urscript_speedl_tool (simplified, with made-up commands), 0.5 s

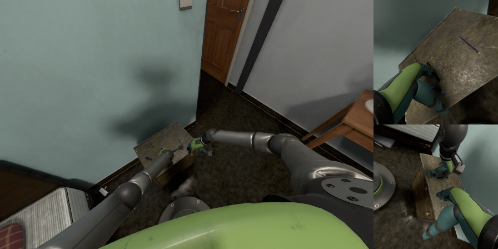R 74 821 361, 17 99 -2, -98 17 10, 96, tips 15 -12 123, 21 106 124, 4 106 125, -13 107 122, -28 104 102. L -140 921 355, 9 99 -14, 54 -16 -83, 96, tips 15 12 123, 22 -106 124, 4 -106 125, -13 -107 122, -28 -104 102. Camera 949, 0 81 59, 100 0 0

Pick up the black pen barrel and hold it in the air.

right: speedl(in_tool([0.000, 0.000, 0.000, 0.00, 0.00, 0.00]), a=5)
right: rq_move(0)
right: set_thumb([0.000, 0.000, 0.000])
right: set_index([0.000, 0.000, 0.000])
right: set_middle([0.000, 0.000, 0.000])
right: set_ring([0.000, 0.000, 0.000])
right: set_little([0.000, 0.000, 0.000])
left: speedl(in_tool([-0.074, 0.007, 0.005, -0.01, -0.04, 0.29]), a=5)
left: rq_move(0)
left: set_thumb([0.000, 0.000, 0.000])
left: set_index([-0.002, 0.001, 0.000])
left: set_middle([0.000, 0.000, 0.000])
left: set_ring([0.000, 0.000, 0.000])
left: set_little([0.000, 0.000, 0.000])
